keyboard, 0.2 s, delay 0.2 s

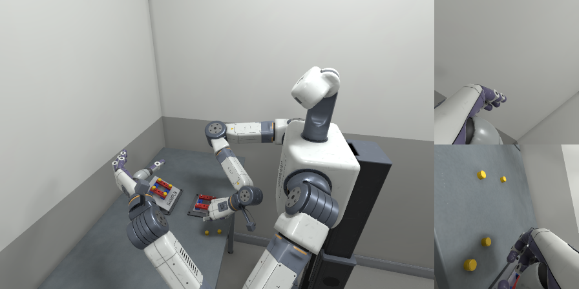R -3 736 695, -14 87 47, -97 -3 -24, 15, tips 17 26 106, 18 68 108, 7 44 74, -10 40 66, -21 39 59. L -217 358 568, 19 -13 97, 98 14 -17, 96, tips 15 12 123, 21 -106 124, 4 -106 125, -13 -107 122, -28 -104 102. Camera 784, 0 48 88, 100 0 0

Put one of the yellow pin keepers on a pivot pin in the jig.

R> d2 f6 s6 i1 q8
